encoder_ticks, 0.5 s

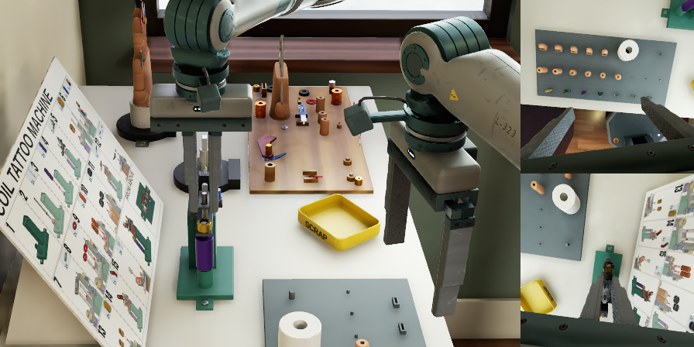R joints 76 13 -73 67 72 -96 -26, 725 -63 138, 0 0 -100, 97 -23 0, 16. L joints 73 42 -73 118 81 -101 73, 528 196 178, 0 0 -100, 0 -100 0, 128. Torso joints 754. Base. Camera 914 925 767, -23 -83 -50, -97 25 1
2909,2194,1212,2808,2863,952,1753,16,2878,2527,1222,3393,2974,899,2884,128,754,0,0,2048

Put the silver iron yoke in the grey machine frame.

2901,2194,1210,2806,2857,960,1753,12,2878,2527,1222,3393,2974,899,2883,128,754,0,0,2048
